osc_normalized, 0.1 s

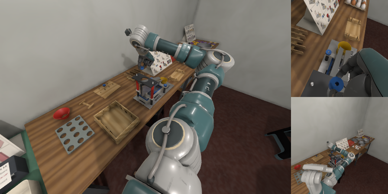R 355 -605 315, 33 2 -94, -33 -93 -13, 13, tips 15 27 124, 15 64 125, 7 45 62, -10 42 56, -22 42 51. Base. Head -65 45. Camera 85 -81 627, 30 -64 -71, -91 -42 0

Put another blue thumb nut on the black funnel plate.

[-0.133, 0.048, 0.002, -0.029, 0.026, -0.064, 1.00, 0.000, 0.000, 0.000, 0.000, 0.000, 0.000, 0.000, 0.000, 0.000, 0.000, 0.000, 0.000, 0.000, 0.000, 0.000, 0.000, 0.000, 0.000, 0.000, 0.000]
